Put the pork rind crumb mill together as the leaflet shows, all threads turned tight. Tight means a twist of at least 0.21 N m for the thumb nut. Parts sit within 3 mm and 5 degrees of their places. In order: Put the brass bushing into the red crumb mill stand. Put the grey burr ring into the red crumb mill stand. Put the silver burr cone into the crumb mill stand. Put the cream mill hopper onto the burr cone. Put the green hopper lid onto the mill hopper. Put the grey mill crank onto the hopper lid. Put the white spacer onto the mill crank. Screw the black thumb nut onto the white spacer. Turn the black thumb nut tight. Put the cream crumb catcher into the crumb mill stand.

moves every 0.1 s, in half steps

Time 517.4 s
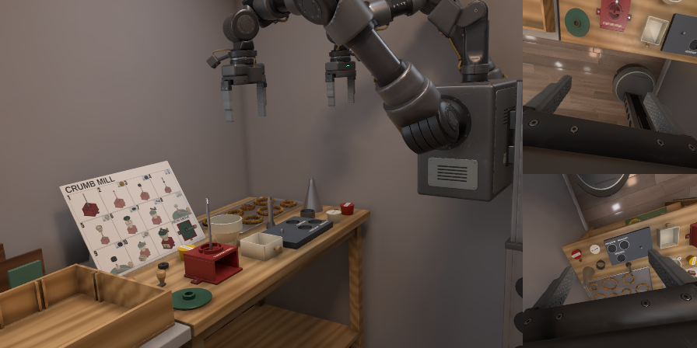C511 R565526642500600500437500423110e638448641 L492526556500600500563500577110e536460511

hold
R500496500 L500496500
R500484500e500484500 L500484500e500484500
R500466500e500466500 L500466500e500466500
R502450500e500452500 L502450500e502452501
R502444500e501452498 L502442500e505448505
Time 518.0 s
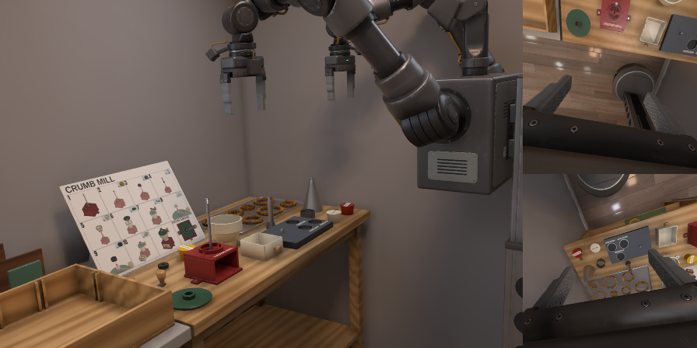C511 R565520642500600500437500423110e638443640 L492520556500600500563500577110e536455511

R502444500e501452498 L502444500e505450505
R500452500e500454498 L500452500e500454502
R500454500e500454500 L500456500e500454500
R500456500e500454500 L500456500e498456500
R500456500e500454500 L500454500e500456500
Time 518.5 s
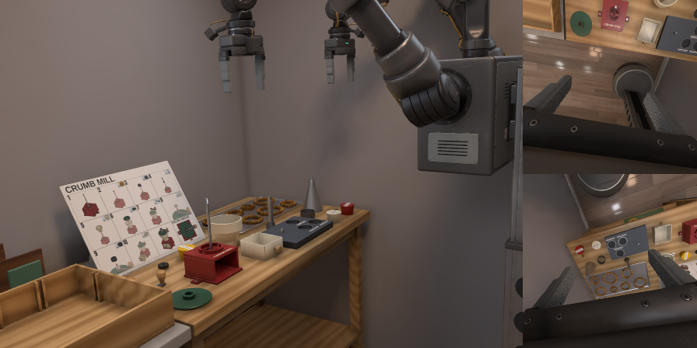C511 R565508642500600500437500423110e638432640 L492508556500600500563500577110e537443512

R502458500e500454500 L500456500e498456499
R502464500e497456503 L500464502e494460493
R500478500e497468505 L500480502e494474493
L500494500
hold
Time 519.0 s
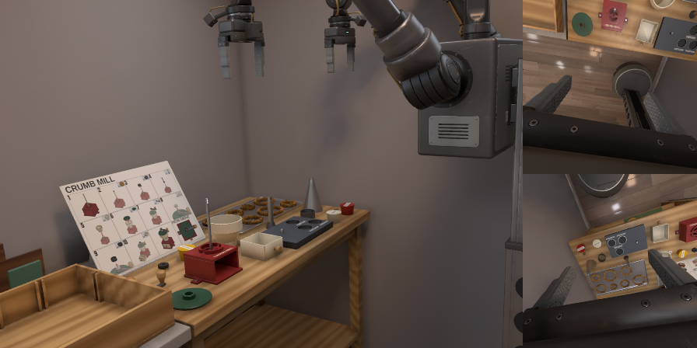C511 R565501642500600500437500423110e638423641 L492501556500600500563500577110e536435511

hold
hold
hold
B500500501
B500500504
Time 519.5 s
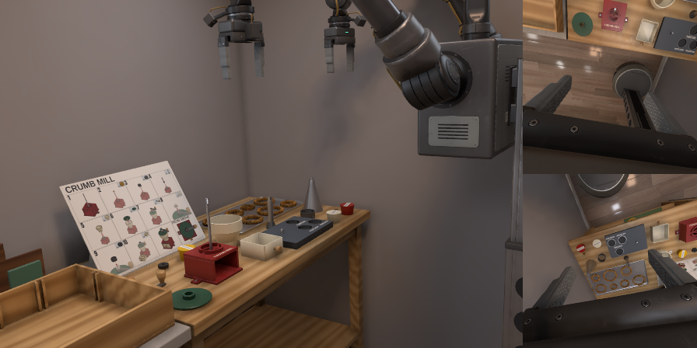C511 R565501642500600500437500423110e638423640 L492501556500600500563500577110e536435511

R500500500 B501500511
B501500519
B502500527
L499500496 B502500534
B502500541
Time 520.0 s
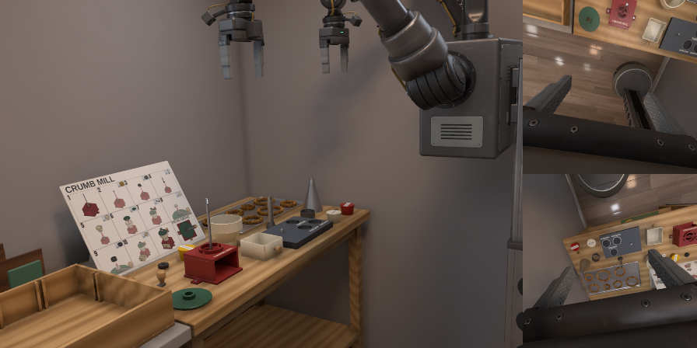C511 R559501636500600500442500418110e632423640 L492501545500600500558500582110e540435504

R500500498 B502500547
L501498498 B503500553
R500500498 B504500559
L501500498 B504500565
B504500570
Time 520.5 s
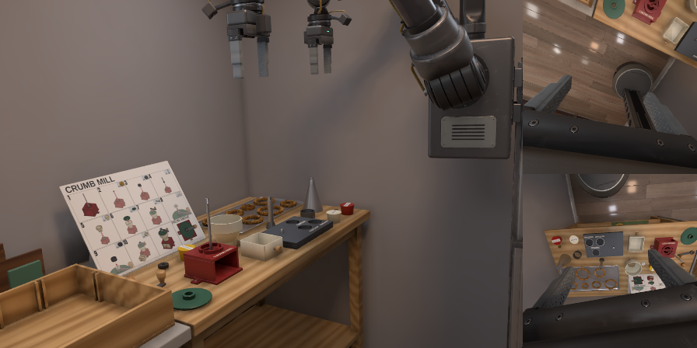C511 R545501618500600500459500409110e616423636 L498500516500600500541500591110e553435484

B504500574
R501498498 B504500578
B505500582
L502498500 B505500585
B505500587
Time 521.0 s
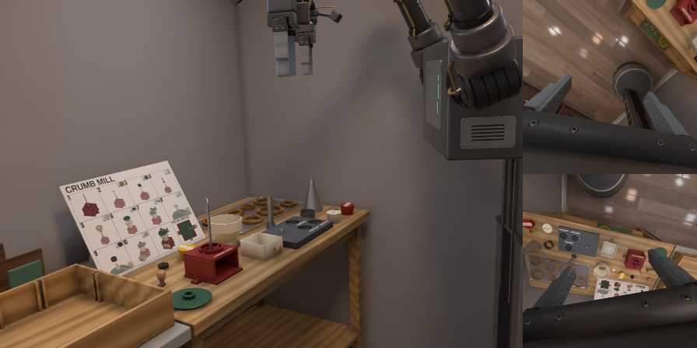C511 R533501588500600500486500401110e596423625 L516501477500600500514500599110e577435461

B505500588
B506500589
B505500591
B505500591
B505500589
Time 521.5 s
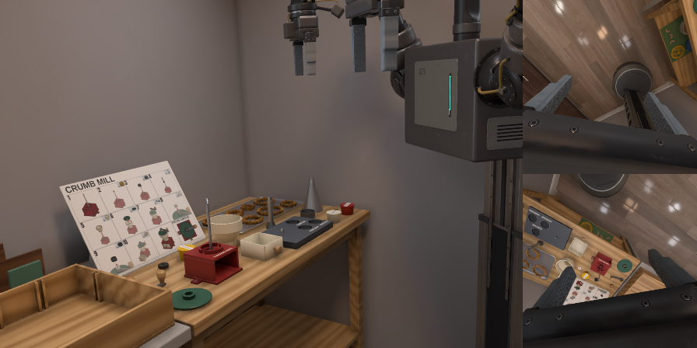C511 R529501552500600500518500402110e578423607 L548501441500600500482500598110e611435445

B506500587
B505500586
B505500582
B505500581
B505500576
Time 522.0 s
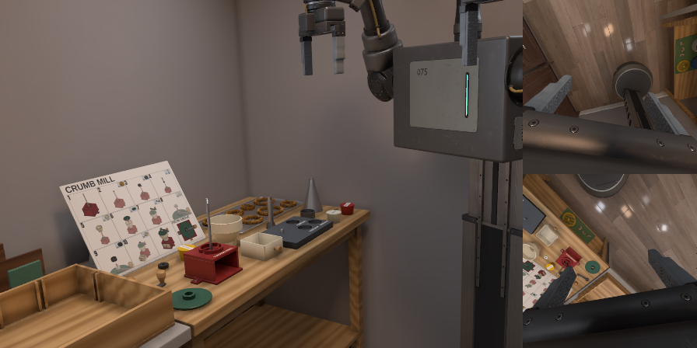C511 R536501518500600500546500411110e567423585 L587501418500600500454500589110e646435441

B504500572
B504500567
B504500561
B503500554
R499500502 B503500548
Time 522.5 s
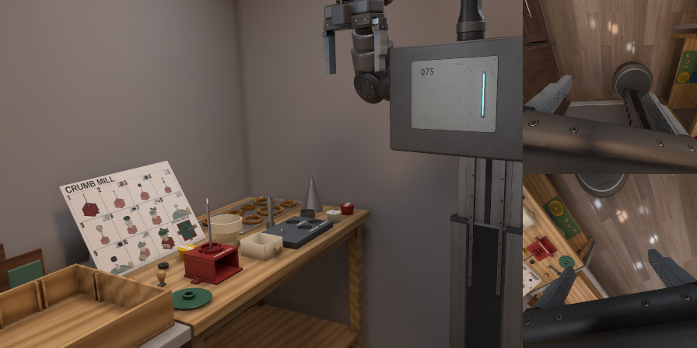C511 R549501495500600500565500424110e563423567 L621501408500600500435500576110e673435444

B503500542
L497500503 B502500535
L496500501 B501500528
R499500502 B501500520
B501500513
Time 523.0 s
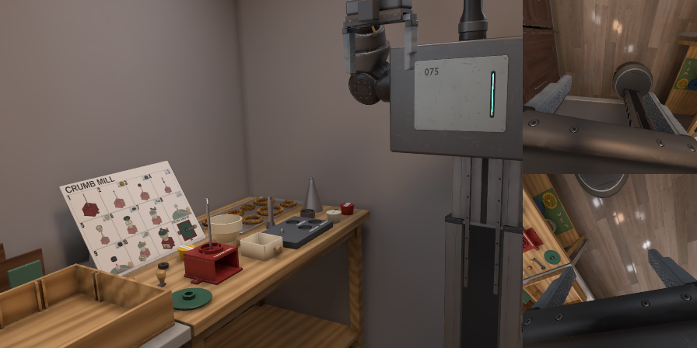C511 R557501484500600500574500433110e562423557 L639501407500600500426500567110e686435449

R497500503 L496498501 B501500506
B506500501
L496500501 B517500500
B530500500
B542500501
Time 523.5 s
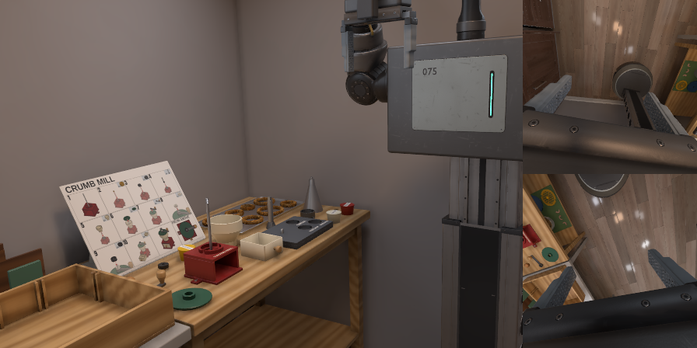C511 R554500481500600499574500433110e558423552 L637500404500600499426500567110e683435444

B552500501
B560500502
B565500501
B568500501
B568500500
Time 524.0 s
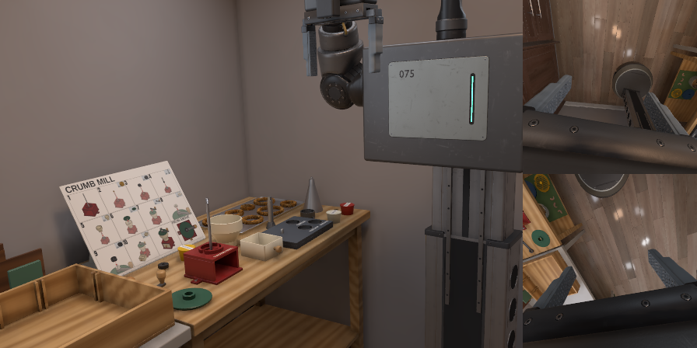C511 R533501456500600500574500433110e538423529 L616501380500600500426500567110e662435422

B564500500
B557500500
B549500500
B539500500
B527500500
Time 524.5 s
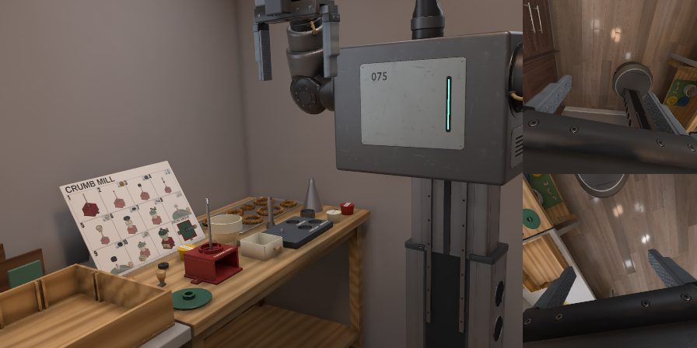C511 R513501435500600500574500433110e519423509 L596501358500600500426500567110e644435401

B513500500
B504500496
B501500487
B503500476
R494500501 B505500466
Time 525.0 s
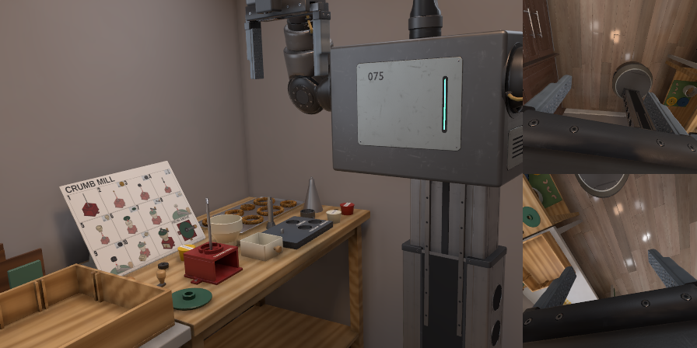C511 R511501436500600500573500431110e516423508 L591500357500600500427500569110e638435397

L489502496 B508500458
L489502496 B510500450
B511500442
R501498504 B511500434
L501498506 B513499429
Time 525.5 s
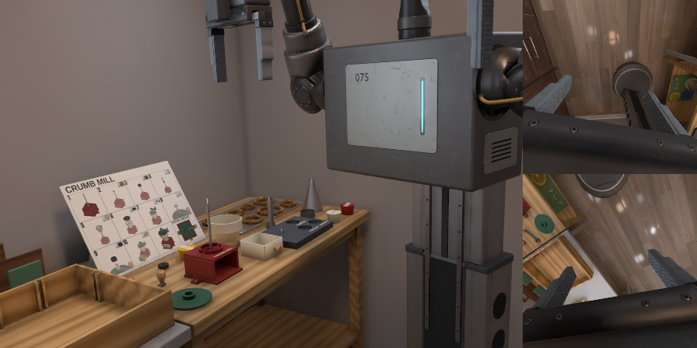C511 R492501448500600500559500419110e513423519 L557501356500600500441500581110e612435387

L499498504 B514499423
R497502503 B515499419
B515499417
B516499415
B516499413
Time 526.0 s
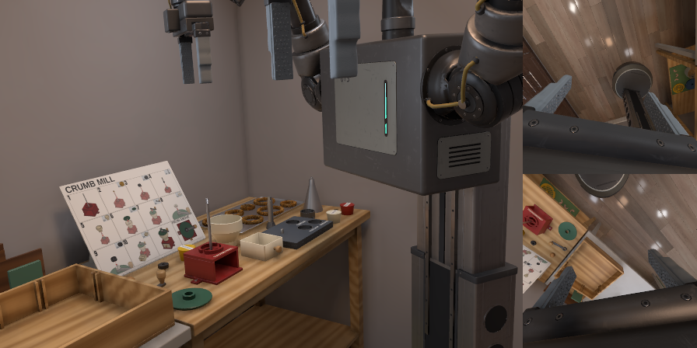C511 R471501475500600500533500406110e511423537 L507501368500600500467500594110e569435382

B516499413
L501498504 B516499416
B515499419
B514499422
B513499428
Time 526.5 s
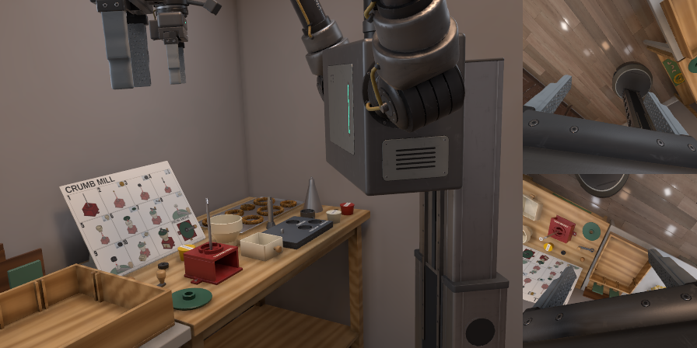C511 R459501508500600500504500400110e516423555 L461501395500600500496500600110e525435390

B512499436
R504498499 B511499442
L504498499 B510499450
B508500459
L503500497 B506500468
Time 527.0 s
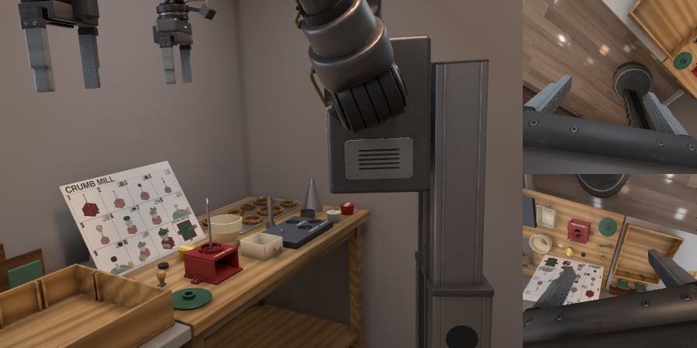C511 R457501530500600500484500401110e521423565 L437500419500600500516500599110e498435403

L503500495 B504500478
R503498497 B502500488
R501498496 L503498495
hold
hold
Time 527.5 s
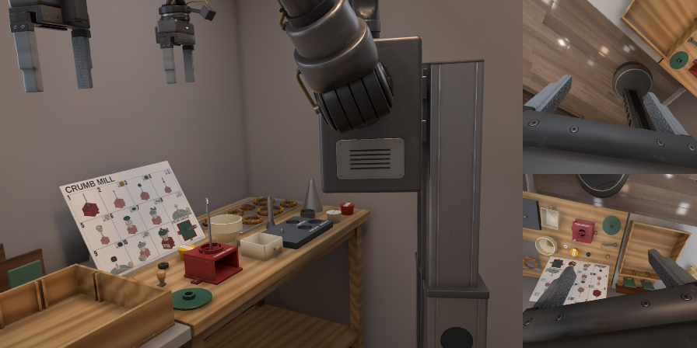C511 R457501535500600500480500402110e522423567 L433500424500600500520500598110e492435406

hold
hold
hold
hold
R502500500 L502500500
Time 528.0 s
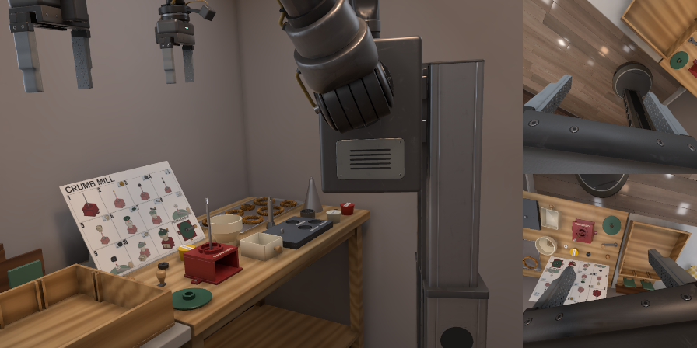C511 R457501535500600500480500402110e522423567 L432500424500600500520500598110e493435405

hold
hold
hold
hold
R500502500500504500500
R500504500500508500500
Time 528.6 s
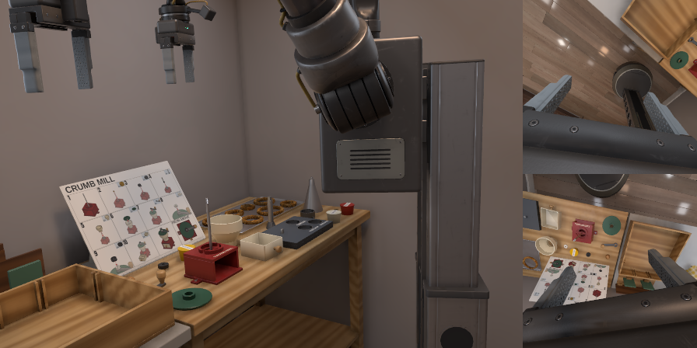C511 R457501535500600500479500402110e522423567 L433501424500600500520500598110e493435405

R500508498500514500500
R498510499500522502500
R498514499500530502500
R498518500502536501500
R498522499502540501500e491506496
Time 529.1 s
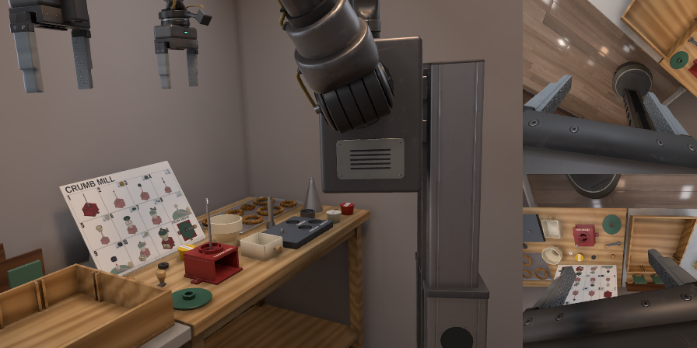C511 R456504534499600501460500408110e520424568 L433501424500600500520500598110e493435405

R498524499502546501500e489506496
R496526499500552502500e488506501
R495528497501558504500
R496530499501562506500
R498532499501566506500
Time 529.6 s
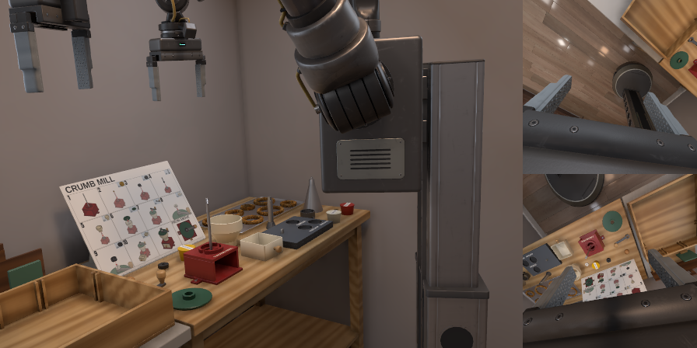C511 R455511534497600503424500435110e517426568 L433501424500600500520500598110e493435405

R498532500501570506500e482510502
R498534500501574506500e483510498
R498536500502578508500
R500536500500580510500
R500534500500582510500
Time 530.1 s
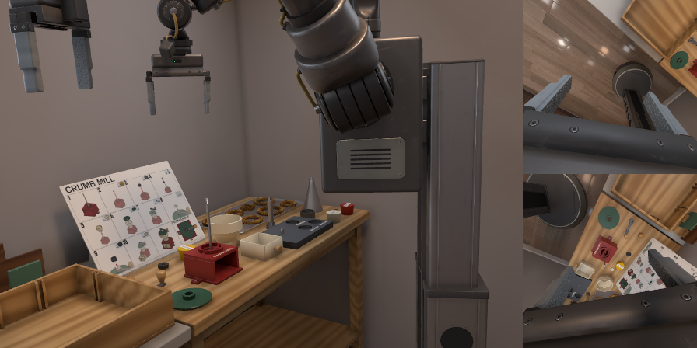C511 R455519534494600506400495493110e512429568 L433501424500600500520500598110e493435405

R500534502500582510500e480514501
R500534502499584513500e481514496
R500534502499582515500
R500532502499582515500
R501530504497582515500
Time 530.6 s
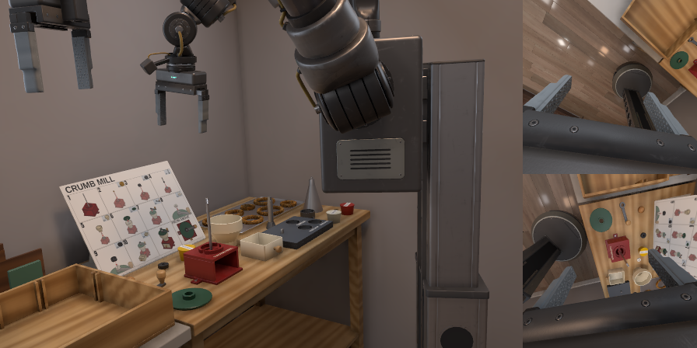C511 R455527534490599511420485559110e506433569 L433501424500600500520500598110e493435405

R501528504496580517500
R501528506496578519500
R501526504496576519500
R501524504494572518500
R500522502494568518500
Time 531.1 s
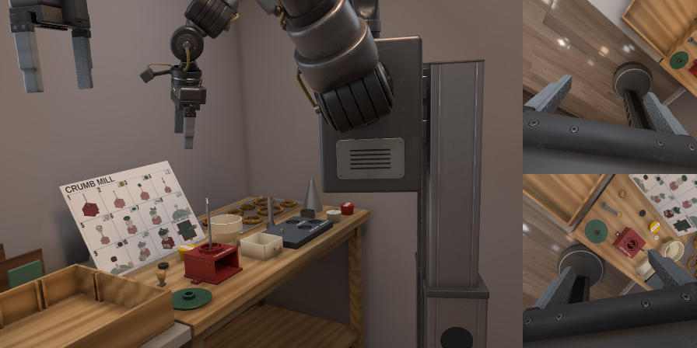C511 R455534535484597516476480595110e501437570 L433500424500600500520500598110e493435405

R501520504494566518500
R501518504494562518500
R501516504492558518500
R500514502492554518500
R500512502492548516500
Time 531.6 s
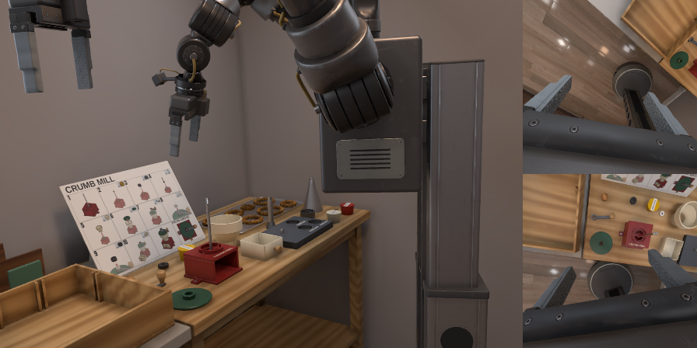C511 R455539536479596520529487595110e497441570 L433501424500600500520500598110e493435405

R500510502493542514500
R500508502493538514500
R500508502495532512500
R500506502494528510500
R500504502496522507500
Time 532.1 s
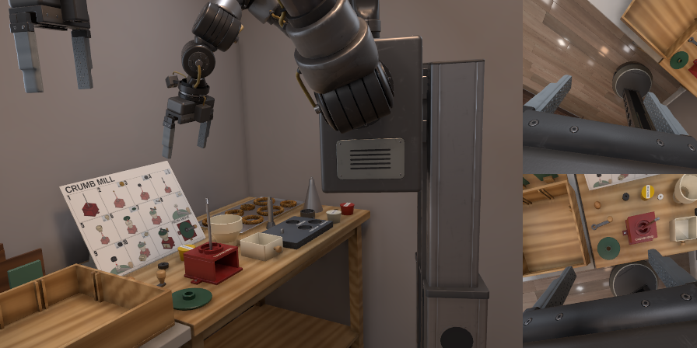C511 R455541536475594521557497582110e495443570 L433501424500600500520500598110e493435405

R500502502497516507500
R500502500499510504500
hold
hold
hold
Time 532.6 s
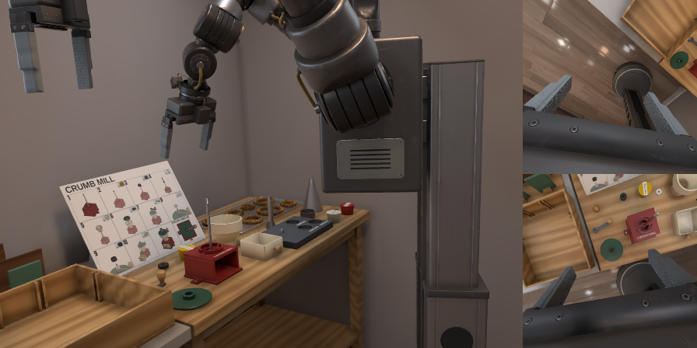C511 R455541536474594522564500577110e494443569 L433501424500600500520500598110e493435405

R504504518500500500460
R507512537500500500460
R513522571500500500460
R517530597500500502460
R519534617500500502460
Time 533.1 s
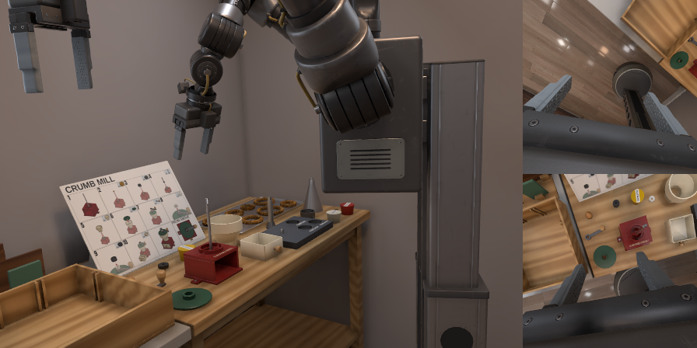C511 R457546551473594522564500577070e494444580 L433501424500600500520500598110e493435405

R521538622500500502460
R521538622502500501466e511518600
R521538622e516522601
R521536624e523528607
R521536622502500501500e521550624
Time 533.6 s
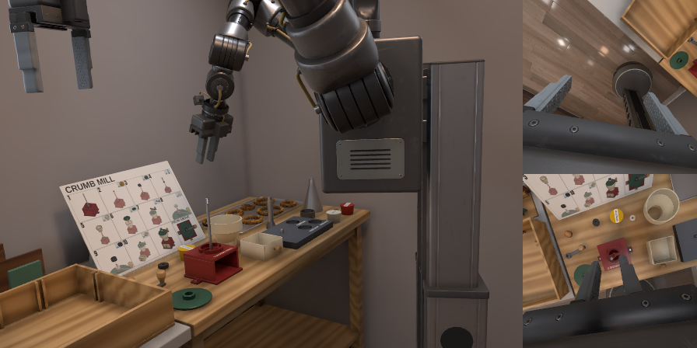C511 R461555581472593523564500577029e496450606 L433501424500600500520500598110e493435405

R522538626
R522540626
R522538626502500501500
R521538622e567572620
R521536622503500503500e579580617
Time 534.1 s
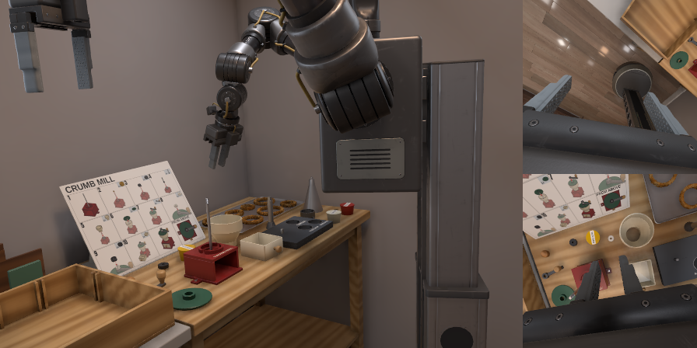C511 R466564611471593524564500577029e508465636 L433501424500600500520500598110e493435405

R521538624e590574604
R521538624e597570590
R523538622502500501500e602580583
R527536621e608582573
R532536616503500503500e609586561
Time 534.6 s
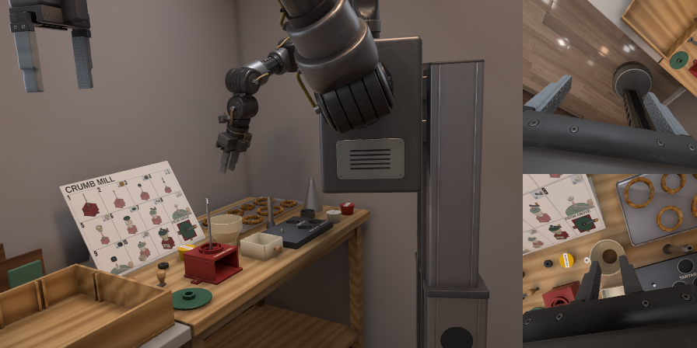C511 R472574641470592525564500577029e531484659 L433500424500600500520500598110e493435405

R551536601
R572538588
R591538573503500503500
R602538566
R609536561
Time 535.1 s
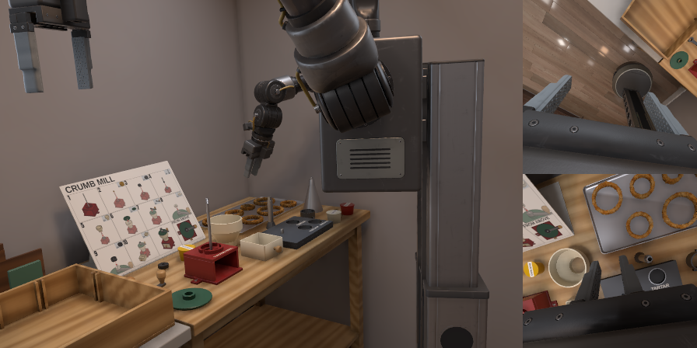C511 R491583662468591526564500577029e563503668 L433501424500600500520500598110e493435405

R608536559502500501500
R609536561e645572472
R609538561502500501500
R609538562
R609538561502500501500
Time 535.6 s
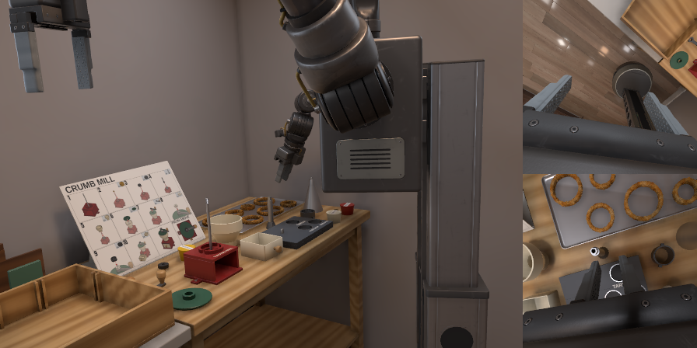C511 R518592677467590527564500577029e598520661 L433500424500600500520500598110e493435405

R609536561e610550437
R611538560502500501500
R607538561503500503500
R607538561e570528440
R609536561e557522447
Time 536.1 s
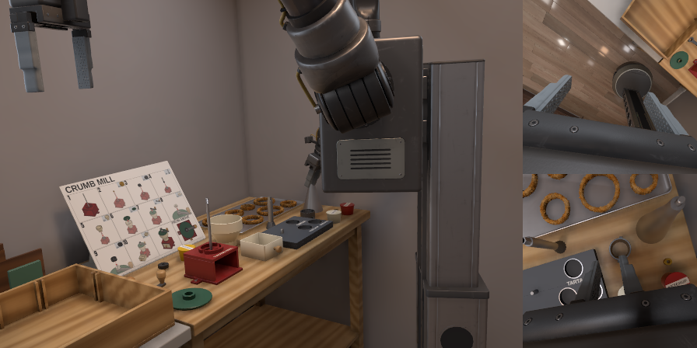C511 R541601691465589528564500577029e621529646 L433500424500600500520500598110e493435405

R609536561500500502500e547516454
R607538561502500501500e535510465
R605540559502502501500e525508474
R587544553e509514486
R562546543502500501500e498524492
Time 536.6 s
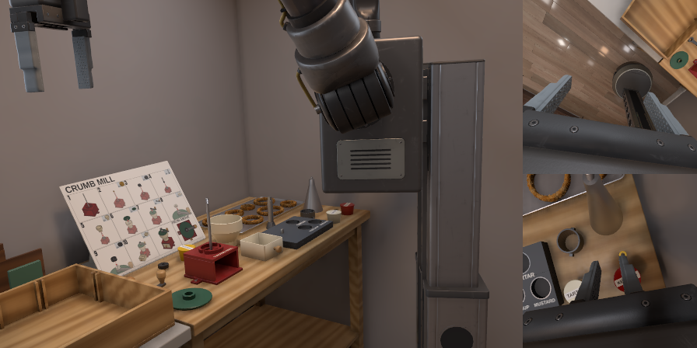C511 R568611706464589529564501577029e628532638 L433500424500600500520500598110e493435405

R532544529e489530498
R512534516
R499518506
hold
hold
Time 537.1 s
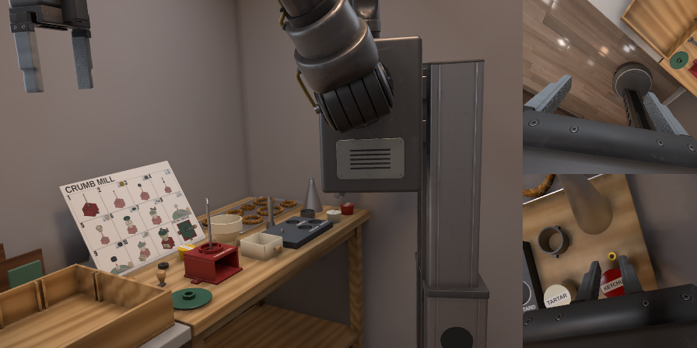C511 R571617709464588530564500577029e626537639 L433500424500600500520500598110e493435405

hold
hold
R497512505
R494526508
R488544511500502500500
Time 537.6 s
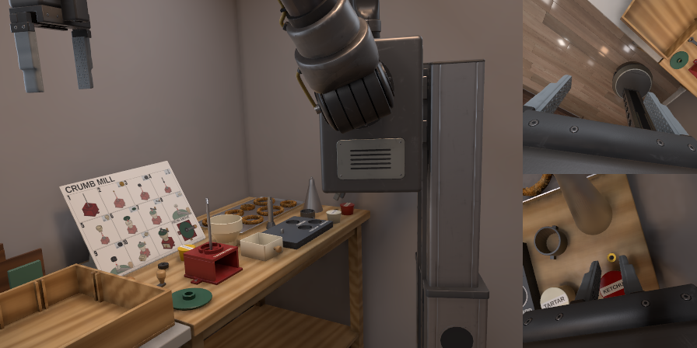C511 R570621710464588530564500577029e625538639 L433500424500600500520500598110e493435405

R487554513
R486556511
R490548509
R491534506
R495520503
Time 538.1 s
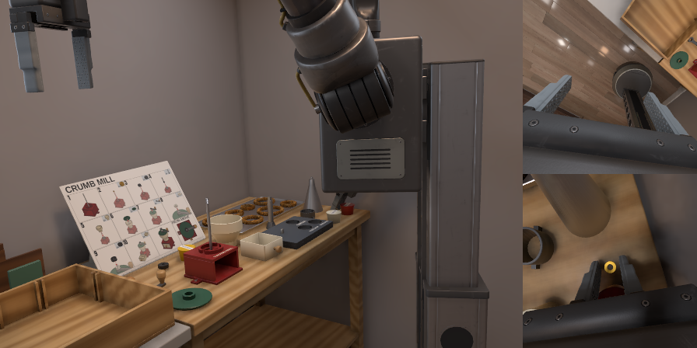C511 R567632713464588530564500577029e619544642 L433500424500600500520500598110e493435405

hold
hold
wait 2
R500500502500500500471
hold
R500500500
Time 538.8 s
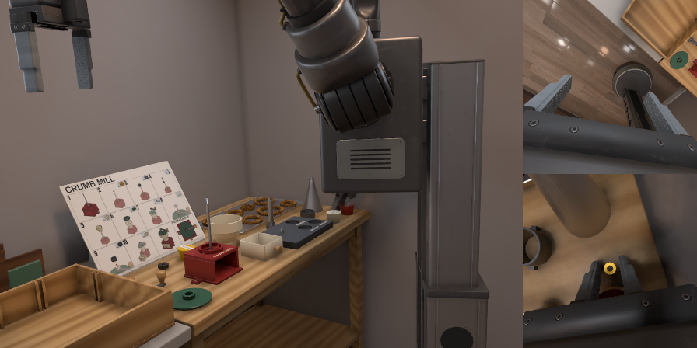C511 R567633713464588530564500577022e618544642 L433500424500600500520500598110e493435405

hold
hold
hold
R500498500e500506498
R500490500
R500480498
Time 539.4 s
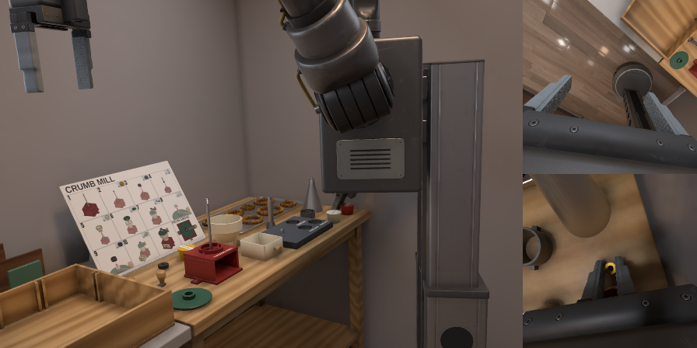C511 R567632713464588530564500576017e618545642 L433501424500600500520500598110e493435405

R494462491500496500500
R483450481500492500500
R463448457500482500500
R443452433500474500500e520480491
R426458413498466500500e517486492
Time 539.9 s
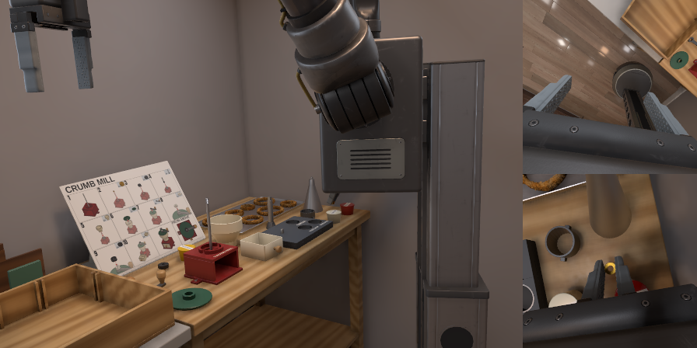C511 R561622705461588527556499583017e623539641 L433500424500600500520500598110e493435405

R418460404498460500500e508488498
R414462397498458500500e503486503
R414462397498458500500e496486509
R416464397498458500500e488484517
R414462397498458500500e479484525
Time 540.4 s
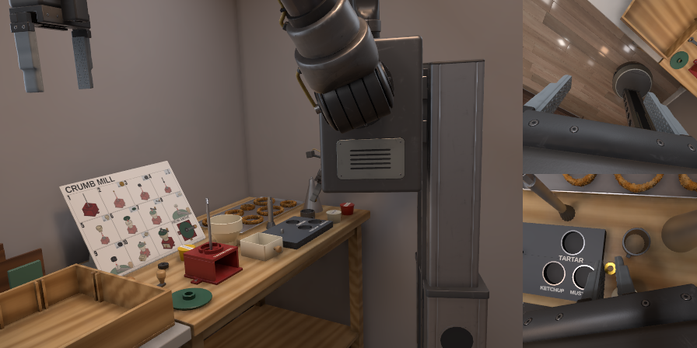C511 R541612681455589512526500597017e623535642 L433500424500600500520500598110e493435405

R413462395498458500500e471484532
R413462395498458500500e462484538
R415462395498458500500e452482542
R416462397498458500500
R416462397498458500500
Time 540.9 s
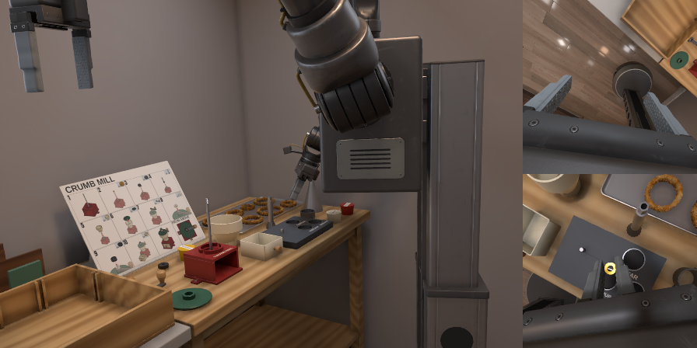C511 R521603656454589496492500600017e613531651 L433500424500600500520500598110e493435405

R416462397498458500500
R416462399500458502500e394426564
R416460399500458502500e377412562
R417462394498458500500e363422553
R417462392498458500500
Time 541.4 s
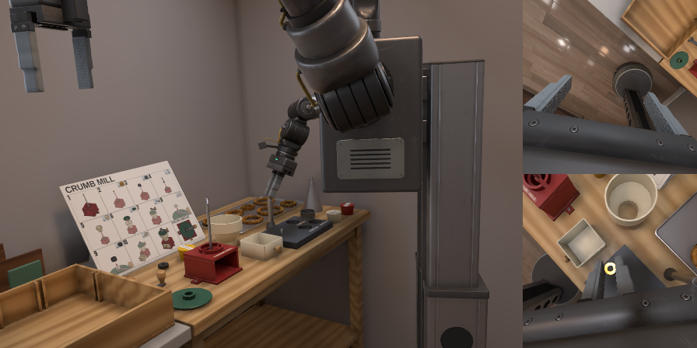C511 R501594631458588481458500591017e586514665 L433500424500600500520500598110e493435405

R418462396498458500500
R418462398498460500500
R419462400498460500500
R420462398500460500500
R421460400500458500500
